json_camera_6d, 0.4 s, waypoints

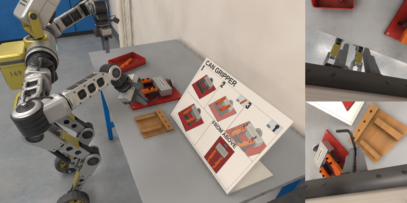R -35 -2 915, 55 48 69, -25 88 -42, 4. L -246 -276 1152, 1 80 60, 51 52 -69, 34. Base. Camera 657, 0 -80 -60
{"right": {"position": [-0.035, -0.002, 0.915], "rotation": [0.799, -0.059, -0.598, -0.246, 0.876, -0.416], "gripper": 0.004}, "left": {"position": [-0.246, -0.276, 1.152], "rotation": [0.861, -0.310, 0.403, 0.509, 0.517, -0.688], "gripper": 0.034}, "base": [0.000, 0.000, 0.000]}

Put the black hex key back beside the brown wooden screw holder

{"right": {"position": [-0.036, 0.060, 0.923], "rotation": [0.459, 0.529, -0.714, -0.766, 0.642, -0.016], "gripper": 0.000}, "left": {"position": [-0.246, -0.277, 1.152], "rotation": [0.861, -0.311, 0.403, 0.509, 0.517, -0.688], "gripper": 0.034}, "base": [0.000, 0.000, 0.000]}
